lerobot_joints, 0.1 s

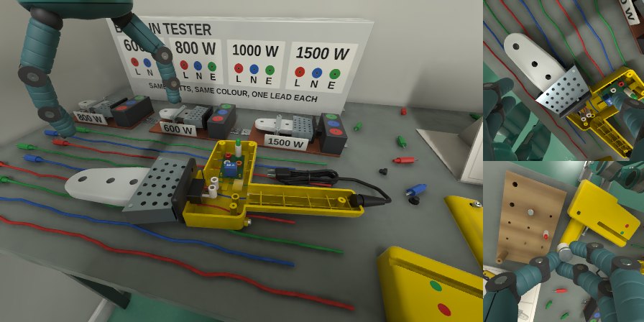R joints 112 102 -108 132 -76 67 114, 322 -318 182, 2 12 -99, -37 92 10, 0, tips 0 -11 144, 12 14 147, -12 -2 142. L joints 91 74 -82 123 -86 78 31, 374 215 150, -1 0 -100, 80 -60 0, 110, tips 0 64 146, 12 -63 147, -12 -63 147. Torso joints 481. Base. Head 14 40. Camera 190 20 245, 75 18 -64, 23 -97 0
{"right_j1.pos": 111.9, "right_j2.pos": 102.1, "right_j3.pos": -108.2, "right_j4.pos": 131.7, "right_j5.pos": -76.5, "right_j6.pos": 67.2, "right_j7.pos": 114.2, "right_grip.pos": 0, "right_thumb_x.pos": 0.0, "right_thumb_y.pos": -11.1, "right_thumb_z.pos": 144.0, "right_index_x.pos": 11.5, "right_index_y.pos": 14.2, "right_index_z.pos": 146.9, "right_middle_x.pos": -11.5, "right_middle_y.pos": -2.0, "right_middle_z.pos": 142.1, "left_j1.pos": 90.6, "left_j2.pos": 73.9, "left_j3.pos": -81.6, "left_j4.pos": 123.5, "left_j5.pos": -85.7, "left_j6.pos": 78.1, "left_j7.pos": 31.1, "left_grip.pos": 87, "left_thumb_x.pos": 0.0, "left_thumb_y.pos": 64.1, "left_thumb_z.pos": 145.6, "left_index_x.pos": 11.5, "left_index_y.pos": -62.7, "left_index_z.pos": 146.6, "left_middle_x.pos": -11.5, "left_middle_y.pos": -63.0, "left_middle_z.pos": 146.9, "t1.pos": 480.9, "forward.pos": 0.0, "left.pos": 0.0, "turn_left.pos": 0.0, "pan.pos": 13.6, "tilt.pos": 39.9}

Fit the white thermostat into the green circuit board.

{"right_j1.pos": 115.7, "right_j2.pos": 95.3, "right_j3.pos": -105.7, "right_j4.pos": 131.1, "right_j5.pos": -72.7, "right_j6.pos": 69.0, "right_j7.pos": 122.4, "right_grip.pos": 0, "right_thumb_x.pos": 0.0, "right_thumb_y.pos": 0.2, "right_thumb_z.pos": 138.6, "right_index_x.pos": 11.5, "right_index_y.pos": -3.1, "right_index_z.pos": 139.7, "right_middle_x.pos": -11.5, "right_middle_y.pos": -4.2, "right_middle_z.pos": 141.0, "left_j1.pos": 90.5, "left_j2.pos": 73.8, "left_j3.pos": -81.6, "left_j4.pos": 123.3, "left_j5.pos": -85.7, "left_j6.pos": 78.0, "left_j7.pos": 31.0, "left_grip.pos": 87, "left_thumb_x.pos": 0.0, "left_thumb_y.pos": 63.6, "left_thumb_z.pos": 145.4, "left_index_x.pos": 11.5, "left_index_y.pos": -63.3, "left_index_z.pos": 147.2, "left_middle_x.pos": -11.5, "left_middle_y.pos": -63.3, "left_middle_z.pos": 146.9, "t1.pos": 481.3, "forward.pos": 0.1, "left.pos": -0.2, "turn_left.pos": 0.0, "pan.pos": 13.6, "tilt.pos": 39.9}
